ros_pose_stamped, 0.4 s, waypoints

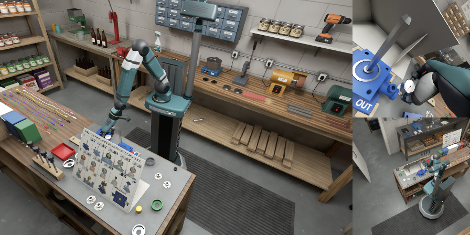R 466 -187 124, -3 -11 -99, 95 -30 1, 21, tips 15 22 125, 15 72 126, 6 44 66. Base. Camera 1166 457 1008, -76 -22 -61, -35 93 9
pose: {position: {x: 0.4658, y: -0.1873, z: 0.1239}, orientation: {x: 0.806, y: 0.590, z: -0.043, w: 0.035}}
gripper: {position: 0.0209}
thumb: {thumb_x: 0.0149, thumb_y: 0.0223, thumb_z: 0.1246}
index: {index_x: 0.0149, index_y: 0.0721, index_z: 0.1256}
middle: {middle_x: 0.0061, middle_y: 0.0443, middle_z: 0.0655}
base: {forward: 0.0000, left: 0.0000, turn_left: 0.000}

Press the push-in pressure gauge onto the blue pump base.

pose: {position: {x: 0.4650, y: -0.1673, z: 0.1206}, orientation: {x: 0.797, y: 0.601, z: -0.043, w: 0.032}}
gripper: {position: 0.0056}
thumb: {thumb_x: 0.0151, thumb_y: 0.0296, thumb_z: 0.1235}
index: {index_x: 0.0157, index_y: 0.0656, index_z: 0.1244}
middle: {middle_x: 0.0061, middle_y: 0.0439, middle_z: 0.0658}
base: {forward: 0.0002, left: 0.0000, turn_left: 0.000}
